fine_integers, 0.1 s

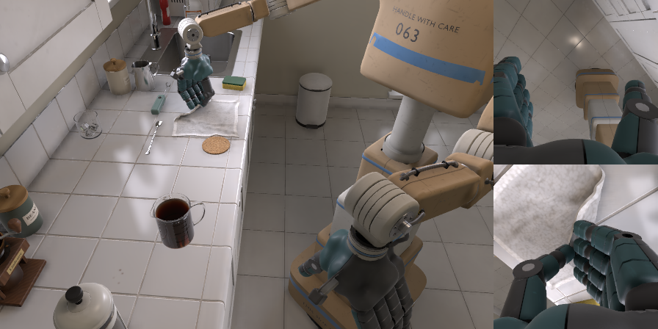R 358 -671 64, -2 4 -100, 19 -98 -4, 0, tips 0 -15 181, 43 7 184, 14 7 184, -14 7 184, -43 7 184. L 653 241 181, 0 0 -100, 0 -100 0, 156, tips 0 97 180, 43 -93 183, 14 -93 183, -14 -93 183, -43 -93 183. Camera 999 372 817, -48 -57 -67, -76 65 0
35777,-67133,6387,-30869,-2979,245,0,0,-1534,18100,4273,731,18379,1424,737,18381,-1424,738,18381,-4273,725,18376,65289,24122,18102,-31393,-5,39,15640,0,9662,18023,4273,-9339,18343,1424,-9339,18343,-1424,-9339,18343,-4273,-9339,18343

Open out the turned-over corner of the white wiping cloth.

36006,-68317,7300,-30988,-2999,166,59,0,1146,16741,4273,-375,17911,1424,-374,17912,-1424,-391,17901,-4273,-377,17910,65284,24127,18103,-31406,-6,17,15640,0,9662,18022,4273,-9340,18342,1424,-9340,18342,-1424,-9340,18342,-4273,-9340,18342
